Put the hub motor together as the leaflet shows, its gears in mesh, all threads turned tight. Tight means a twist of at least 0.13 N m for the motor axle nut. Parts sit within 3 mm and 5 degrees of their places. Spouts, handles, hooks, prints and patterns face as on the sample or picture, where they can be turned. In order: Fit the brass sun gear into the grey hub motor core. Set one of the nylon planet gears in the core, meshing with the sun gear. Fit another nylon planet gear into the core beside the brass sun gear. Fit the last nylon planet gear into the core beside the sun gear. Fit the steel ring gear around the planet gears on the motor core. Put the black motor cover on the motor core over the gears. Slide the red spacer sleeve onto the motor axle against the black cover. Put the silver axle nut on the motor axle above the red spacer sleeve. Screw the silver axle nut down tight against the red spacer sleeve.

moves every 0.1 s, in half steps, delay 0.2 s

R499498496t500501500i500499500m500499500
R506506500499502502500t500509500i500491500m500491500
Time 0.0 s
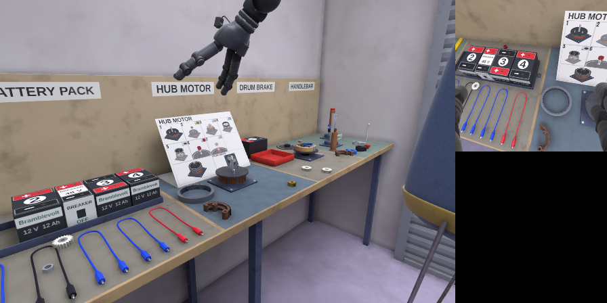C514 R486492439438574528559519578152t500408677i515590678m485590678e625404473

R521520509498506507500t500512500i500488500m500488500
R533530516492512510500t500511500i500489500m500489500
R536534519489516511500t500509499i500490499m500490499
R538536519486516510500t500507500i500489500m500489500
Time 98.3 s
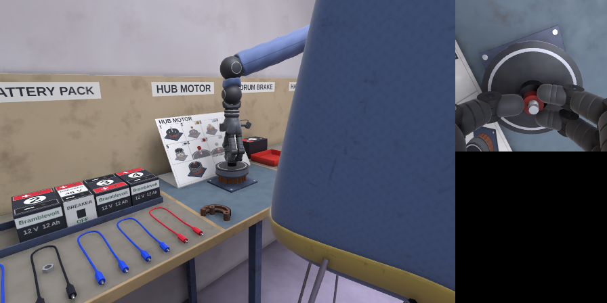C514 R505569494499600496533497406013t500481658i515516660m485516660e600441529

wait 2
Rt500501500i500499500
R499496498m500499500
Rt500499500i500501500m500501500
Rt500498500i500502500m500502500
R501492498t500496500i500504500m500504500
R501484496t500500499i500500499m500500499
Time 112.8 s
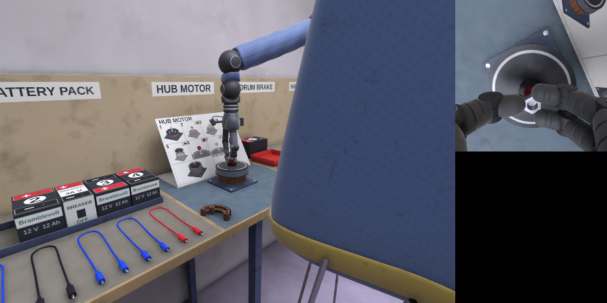C514 R505564493500600499483501599007t500482658i515510660m485514660e597436528

R501500498
hold
hold
R499500498500540500500t500505499i500496498m500496498
R499500498501580502500t500507497i500494497m500494497
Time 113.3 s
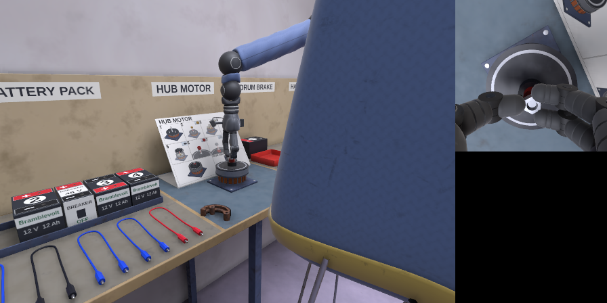C514 R505565493500600499483501599007t500482658i515510660m485514660e597437528

R499498498501598502500e506512500
R500498500500600500500t500507497
R500498500498598501500
R500498500499598502500e508512500
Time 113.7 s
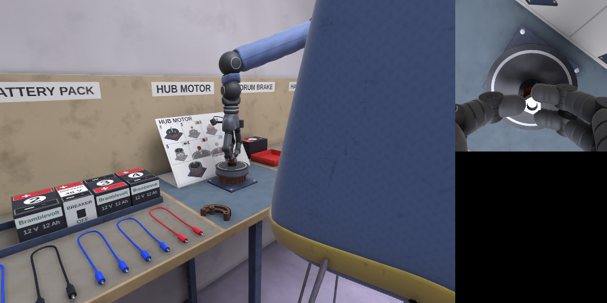C514 R505565494500600500538500592007t500483658i515509659m485514660e598438528

R502498499501598502500
R502500499500598500500
R502500499500598500500e504510501
R502498499500596500500
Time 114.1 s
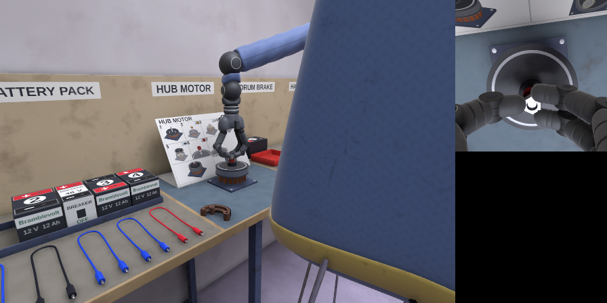C514 R505565494499600500590501543007t500483658i515509660m485514660e599440529

R502498499500594500500e504508501
R502500499501594502500
R501500498501594502500e509508502
R503498497500594500500
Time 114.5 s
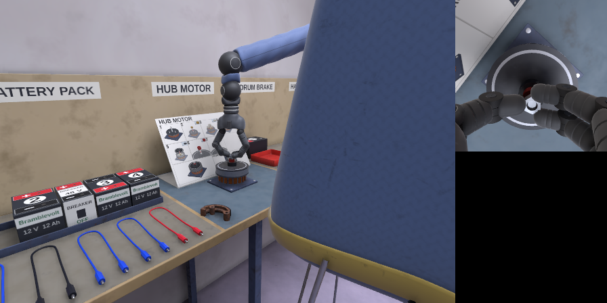C514 R505565494500600500596500473007t500483658i515509659m485514660e599441529

R503500497500594500500
R503500497500594500500e509508502
R503498497501594502500
R503498497501594502500
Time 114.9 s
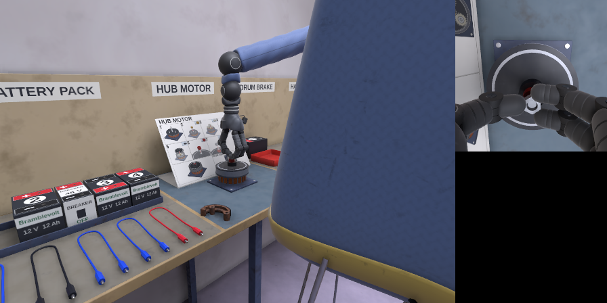C514 R506565494500600501556500417007t500483658i515509659m485514660e599443529

R503500495500594500500e507510502
R503500495498594501500
R501500496500592500500e507504502
R501498496500594500500
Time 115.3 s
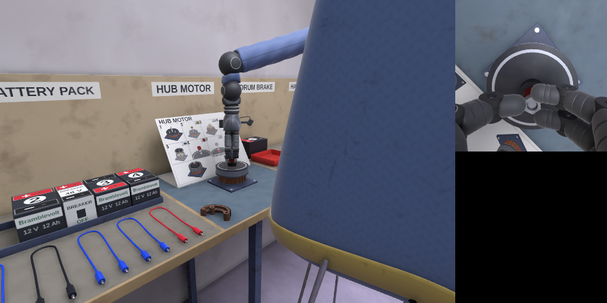C514 R506565494501600500489500401007t500483658i515509659m485514660e600444529

R501498496500594500500e504506501
R501500496500596500500
R501500496500594500500
R501498496500594500500e506506500
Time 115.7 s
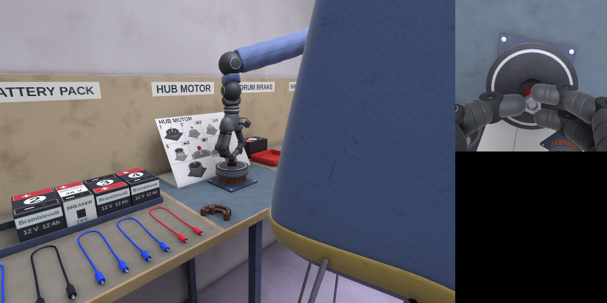C514 R506565494501600500427500431007t500483658i515509659m485514660e600445529

R501498496501594502500
R499500496500592500500
R499498496500594500500e500506500
R499498496500594500500
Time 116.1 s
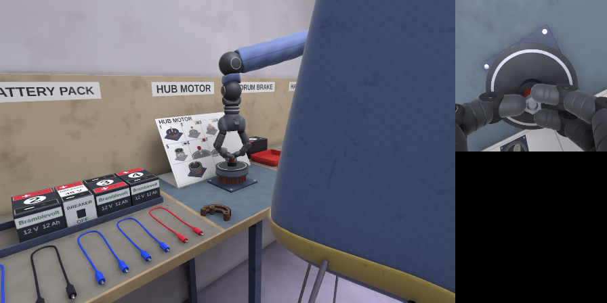C514 R506566494500600500400500495007t500483658i515509659m485515660e601446529

R499500496500596500500
R499500496500584500500t500504498i500497498m500496498e507506502
R499498496500552500500t500501500i500499500m500499500
R499498498500520500500t500499500i500501500m500501500
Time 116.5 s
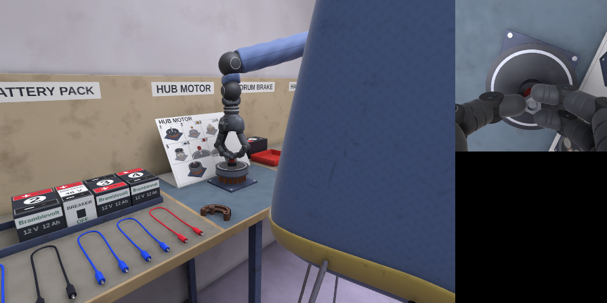C514 R506566493500600499421501561007t500483658i515509659m485515660e601448529

Rt500497500i500503500m500503500
Rt500496500i500504500m500504500
Rt500494500i500509500m500506500
Rt500496500i500511500m500504500
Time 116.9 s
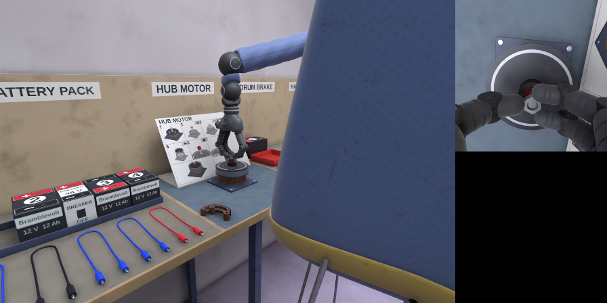C514 R506566493500600499431501573010t500481658i515510659m485516660e600448529

Rt500499500
Rt500501500i500504501
hold
R501498496500498500500t500501500
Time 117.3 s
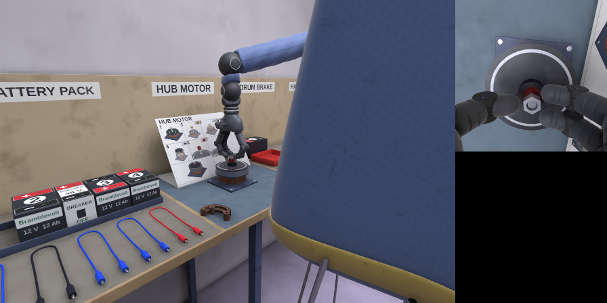C514 R506566494500600499431501572022t500477658i515521659m485521660e600448529

R501498496500468500500i500499500
R501496498500432500500
R502496499500410500500e504496499
R502498499502406499500
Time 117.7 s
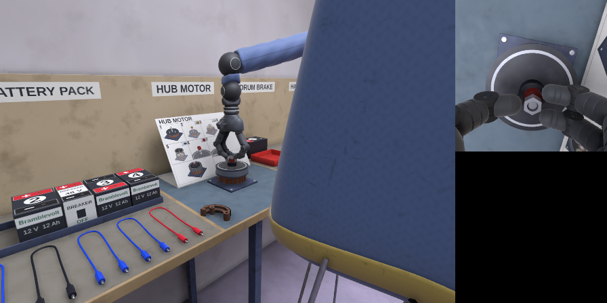C514 R506566493500600499420501560021t500478658i515521660m485521660e600448530

R501496498502406499500e502494499
R501498498500406500500
R500496500500406500500e504498499
R500496500502406499500
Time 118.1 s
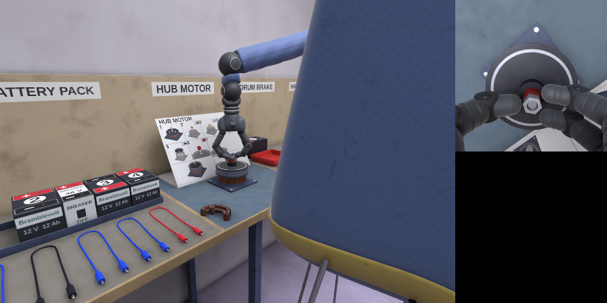C514 R506566494500600500400500494020t500478658i515521660m485521660e600446529

R499496498502404499500e500494500
R499498498500404500500
R499496498500406500500
R499498498502406499500e498496499
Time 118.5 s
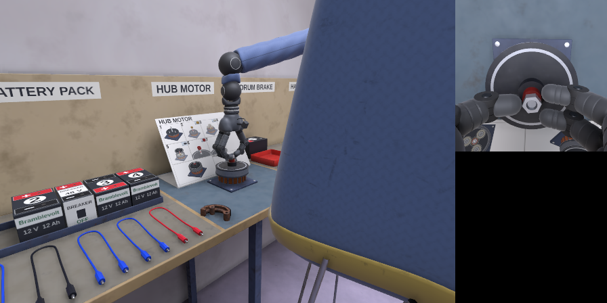C514 R506566494500600500428500430020t500478658i515521660m485521660e600445529

R499498498502406499500
R499496496500406500500
R499496496500406500500e499496498
R499496498502406499500
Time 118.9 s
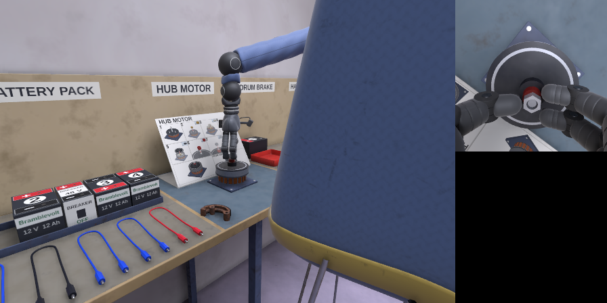C514 R505566494500600500490500400020t500478658i515521660m485521660e599444529

R499496498502406499500
R499498496500406500500e499496498
R499498496500406500500
R499496496502406499500
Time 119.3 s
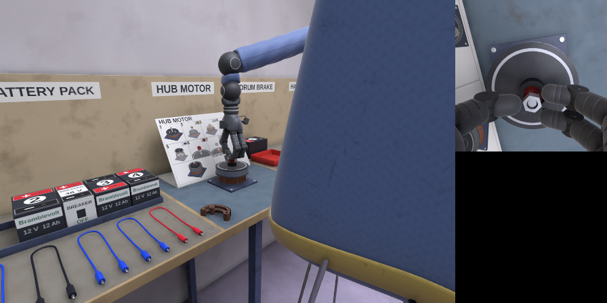C514 R505566494500600500557500418020t500478658i515521660m485521660e599443529

R501496496502406499500e502498499
R501496496500404500500
R499496496500404500500e504496499
R499496496500406500500
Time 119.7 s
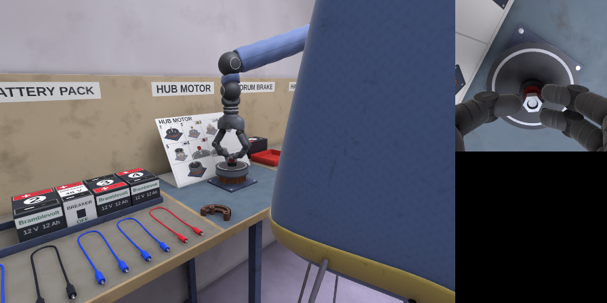C514 R505566494500600500597500475020t500478658i515521660m485521660e598441529

R501496496502406499500
R503498495502406499500e506496500
R501498496500406500500
R501496496500404500500e501494498
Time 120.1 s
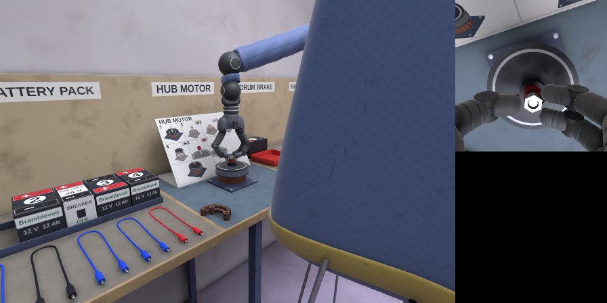C514 R505565494500600500590500544020t500478658i515521660m485521660e598441529

R503496497500406500500
R501496498500410500500t500503500i500496500m500497500
R501498496500436500500t500505500i500495500m500495500
R501498496502468499500i500495500e500496500
